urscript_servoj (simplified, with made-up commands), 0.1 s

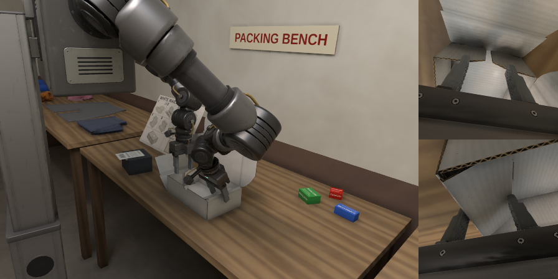R joints 46 20 -95 92 -40 -57 125, 449 -81 66, 40 10 -91, -15 99 4, 61. L joints 68 17 -116 91 -57 -22 81, 421 141 84, 1 0 -100, 99 14 1, 59. Torso joints 939. Base. Camera -97 -848 583, 51 80 -32, 85 -53 4
right: servoj([0.8095, 0.3566, -1.6521, 1.6090, -0.7031, -1.0012, 2.1860])
right: rq_move(114)
left: servoj([1.1820, 0.2899, -2.0271, 1.5833, -1.0008, -0.3847, 1.4126])
left: rq_move(119)
set_torso([0.939])
set_base([0.000, 0.000, 0.0000])

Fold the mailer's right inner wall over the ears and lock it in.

right: servoj([0.8013, 0.3080, -1.6587, 1.5612, -0.7402, -1.0899, 2.1953])
left: servoj([1.1621, 0.2830, -2.0353, 1.5453, -0.9784, -0.3762, 1.3843])
left: rq_move(111)
set_torso([0.938])
set_base([0.000, 0.000, 0.0005])
